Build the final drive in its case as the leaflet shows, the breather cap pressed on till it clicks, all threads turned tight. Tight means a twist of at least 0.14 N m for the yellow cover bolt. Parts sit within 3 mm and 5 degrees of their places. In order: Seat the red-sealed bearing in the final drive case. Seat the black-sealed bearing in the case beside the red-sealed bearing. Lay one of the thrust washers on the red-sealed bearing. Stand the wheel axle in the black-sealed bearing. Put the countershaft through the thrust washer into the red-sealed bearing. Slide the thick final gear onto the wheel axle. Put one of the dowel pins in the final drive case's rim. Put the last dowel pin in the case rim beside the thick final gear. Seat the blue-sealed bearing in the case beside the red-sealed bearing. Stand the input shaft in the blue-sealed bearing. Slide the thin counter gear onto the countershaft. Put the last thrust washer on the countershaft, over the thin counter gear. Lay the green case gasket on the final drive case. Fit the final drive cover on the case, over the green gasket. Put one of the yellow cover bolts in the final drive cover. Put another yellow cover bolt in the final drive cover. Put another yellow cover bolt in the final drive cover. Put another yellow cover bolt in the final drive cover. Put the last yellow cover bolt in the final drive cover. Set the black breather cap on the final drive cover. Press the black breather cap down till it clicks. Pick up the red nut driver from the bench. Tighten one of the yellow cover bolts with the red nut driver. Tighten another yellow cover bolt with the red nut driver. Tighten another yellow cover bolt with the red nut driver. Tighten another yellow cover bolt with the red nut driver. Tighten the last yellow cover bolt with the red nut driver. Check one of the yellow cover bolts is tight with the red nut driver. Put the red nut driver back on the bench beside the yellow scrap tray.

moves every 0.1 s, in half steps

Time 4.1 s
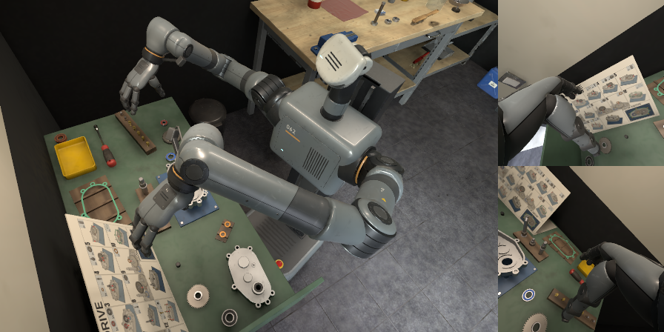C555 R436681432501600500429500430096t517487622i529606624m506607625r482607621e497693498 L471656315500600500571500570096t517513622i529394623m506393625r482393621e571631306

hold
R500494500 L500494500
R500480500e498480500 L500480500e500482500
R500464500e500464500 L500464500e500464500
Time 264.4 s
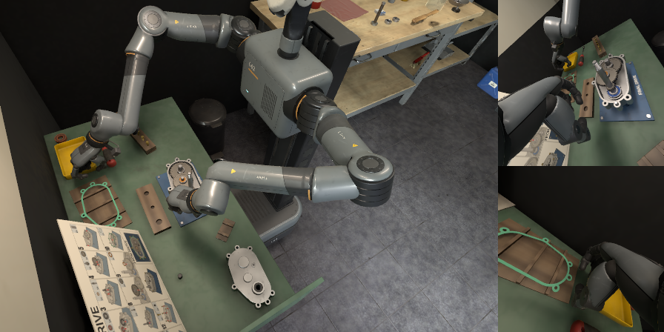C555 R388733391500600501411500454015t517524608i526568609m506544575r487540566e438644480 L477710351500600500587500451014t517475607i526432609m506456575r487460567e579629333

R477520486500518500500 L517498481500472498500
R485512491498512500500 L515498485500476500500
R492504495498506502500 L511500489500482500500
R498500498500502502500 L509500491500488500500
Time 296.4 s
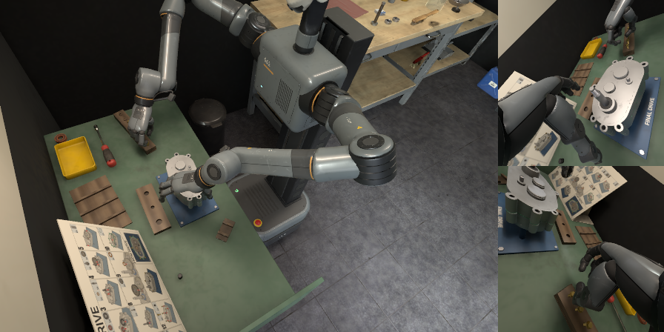C555 R428728429500600500468500405010t517528607i526565609m506544575r487540567e457632525 L477708361500600500599500487096t517522617i530385618m506384619r481384616e581624342

R482526525500508500500 L517506435500526500500
R489520517500506500500 L512502449500522500500
R493508510 L511502459500518498500
R498502504 L508502471500512498500
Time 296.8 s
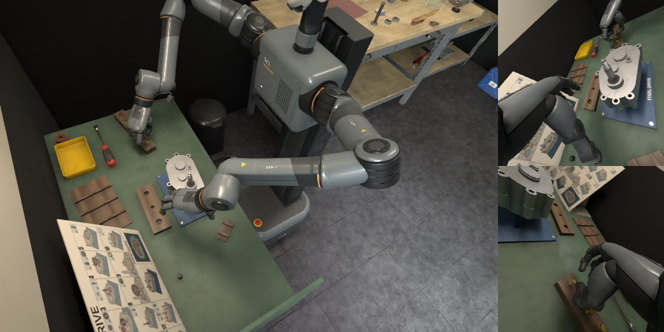C555 R425732433500600500464500407011t517528607i526565609m506544575r487540567e457636528 L479709349500600501595500470096t517522617i530385618m506384619r481384616e584626341

L505502486500506500500
L502500496
hold
hold
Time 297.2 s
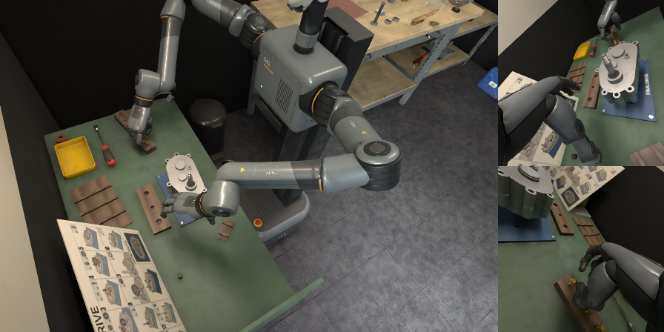C555 R425732433500600500464500407011t517528607i526565609m506544575r487540567e457636528 L480710347500600501595500467096t517522617i530385618m506384619r481384616e584627341

R500510498
R502522498
R502532500
R500534500
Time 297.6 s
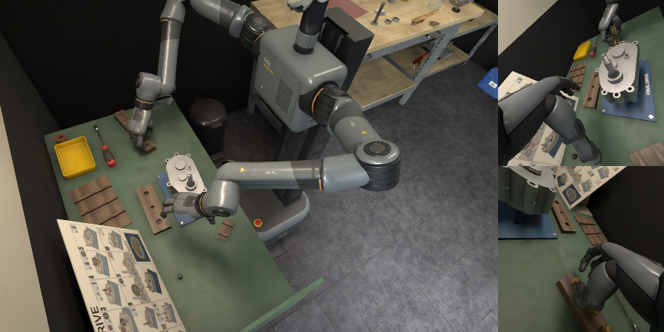C555 R425736433500600501464501407011t517528607i526565609m506544575r487540567e456639527 L480710347500600501595500468096t517522617i530385618m506384619r481384616e584627341

R498526500
R500520500
R502516500
R500514500
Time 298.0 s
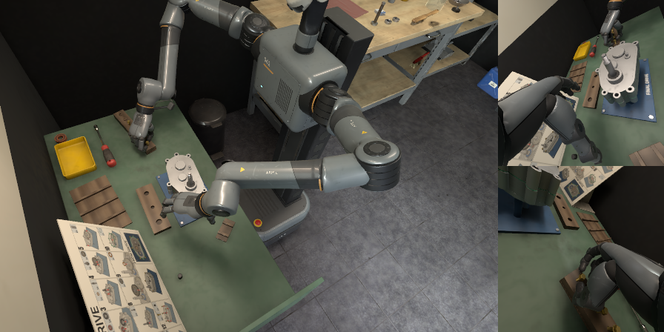C555 R425742433500600501464501407011t517527607i526565609m506544575r487540567e455643527 L480710347500600501595500468096t517522617i530385618m506384619r481384616e584627341

R500508500
hold
hold
Rt501502501i500497500
R500500500t500505501i499495500
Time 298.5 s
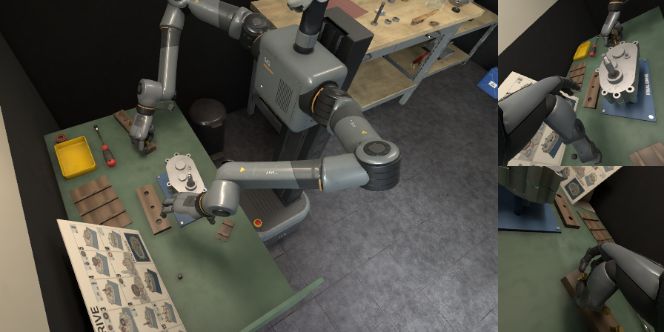C555 R425743433500600500464500407010t517528607i526565609m506544575r487540567e455644527 L480710347500600501595500468096t517522617i530385618m506384619r481384616e584627341

Rt500504500
Rt500503500i500495500
Ri499495500
Rt500501500i499495500
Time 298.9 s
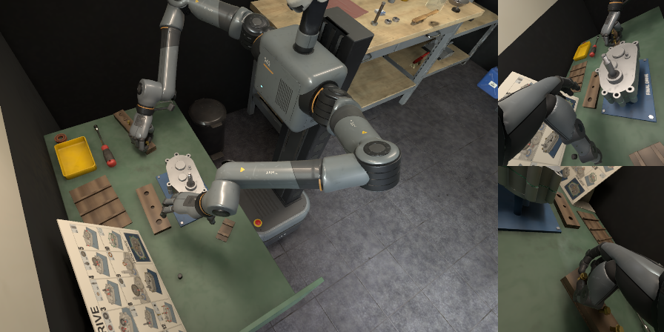C555 R425743433500600500464500407003t517532608i525558609m506544575r487540567e455644527 L480710347500600501595500468096t517522617i530385618m506384619r481384616e584627341

Rt500502500i500495500
Rt500504500i500495500
Rt500504500i500495500
Rt500505500
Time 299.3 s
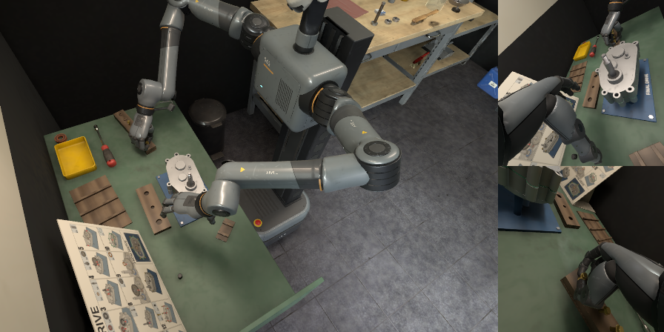C555 R425743433500600500464500407000t517535608i524553610m506544575r487540567e455644527 L480709347500600501595500468096t517522617i530385618m506384619r481384616e584627341

Rt500501499i500498499
Rt501502498i500497497m500500497r500500497
hold
Rt501504498i500496498m500500497r500500497
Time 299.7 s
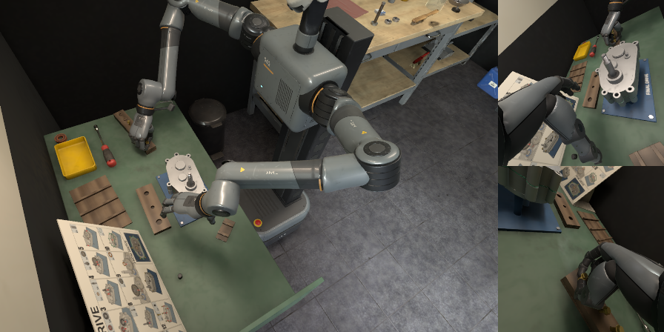C555 R425743433500600500464500407000t517535607i524552609m506544573r487540564e455644527 L480710347500600501595500468096t517522617i530385618m506384619r481384616e584627341

Rm500500497r500500497
R500494502
R500488502m500500497r500500497
R500484500
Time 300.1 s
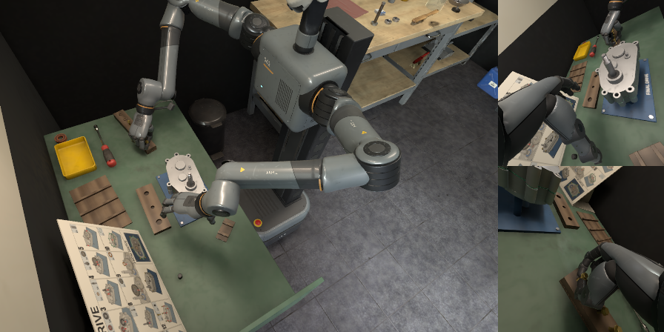C555 R425741433500600500464500407000t517535607i524552609m506544569r487540561e455643527 L480710347500600501595500468096t517522617i530385618m506384619r481384616e584627341

R500484500
R500482500m500500498r500501499
R500482500
R500478500
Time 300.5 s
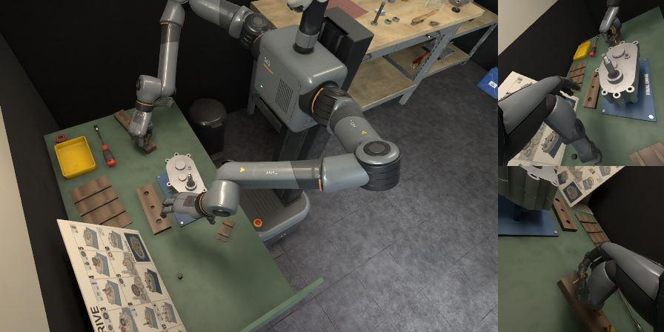C555 R425738433500600500464500407000t517535607i524552609m506544567r487541560e456640527 L480710347500600501595500468096t517522617i530385618m506384619r481384616e584627341

R502474502
R500468500
R500468500
R500480500
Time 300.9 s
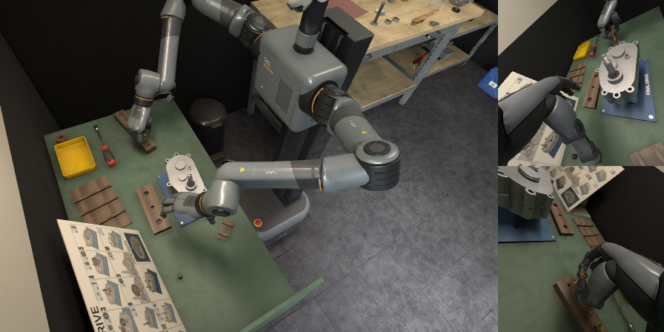C555 R425731433500600500464500407000t517535607i524552609m506544567r487541559e457636528 L480709347500600501595500468096t517522617i530385618m506384619r481384616e584627341

hold
hold
hold
R508490495
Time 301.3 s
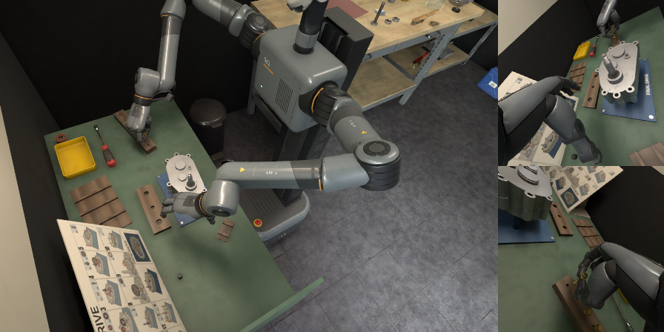C555 R425731433500600501464500407000t517535607i524552609m506544567r487541559e457635528 L480710347500600501595500468096t517522617i530385618m506384619r481384616e584627341

R517480489500498500500e504482498
R525468484502496500500
R534458478502494500500
R544448471504492500500
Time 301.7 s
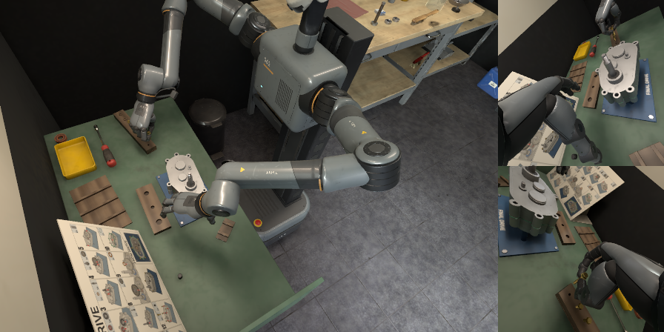C555 R431723429500600501467501406000t517535607i524552609m506544567r487541559e458631528 L480710347500600501595500468096t517522617i530385618m506384619r481384616e584627341

R551440466506490500500
R561442458506490500500
R572452453504490500500
R580472448504490500500e495478458
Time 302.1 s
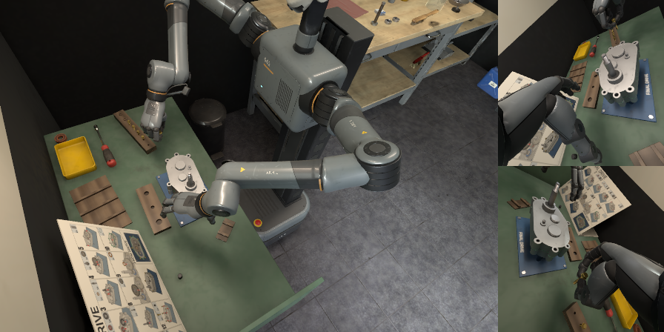C555 R445711420499600505474504403000t517535607i524552609m506544567r487541559e459624524 L480709347500600501595500468096t517522617i530385618m506384619r481384616e584627341

R582492446506490498500
R580500446506490498500
R574500449504492500500
R565500457502492500500
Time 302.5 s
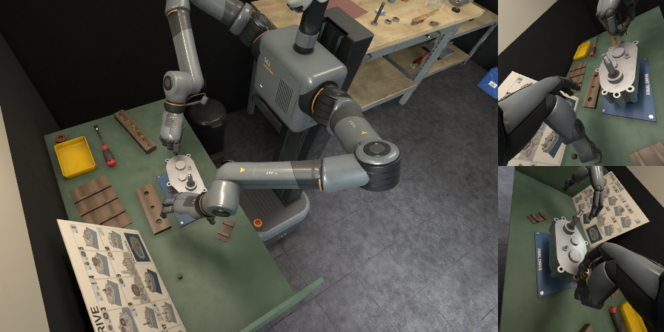C555 R462711409499600509481508402000t517535607i524552609m506544567r487541559e457622511 L480710347500600501595500468096t517522617i530385618m506384619r481384616e584627341

R553500466502492498500e497494454
R534504478e498496468
R519506487e497502482
R508506497
